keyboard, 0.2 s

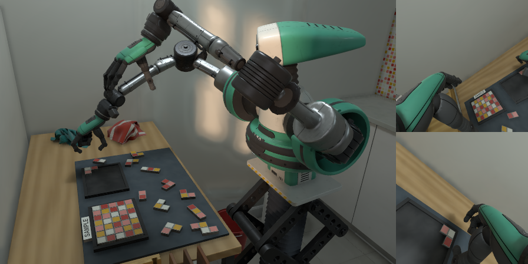R -384 546 1070, 0 100 1, -93 0 -37, 37, tips 15 11 112, 15 83 113, 6 43 74, -10 40 66, -22 39 60. L -176 241 854, 0 100 0, 92 0 38, 96, tips 15 12 123, 21 -106 124, 4 -106 125, -13 -107 122, -28 -104 102. Base. Camera 648, 1 39 92, 100 -2 0

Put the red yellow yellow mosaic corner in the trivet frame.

R> d13 f4 w12 l1
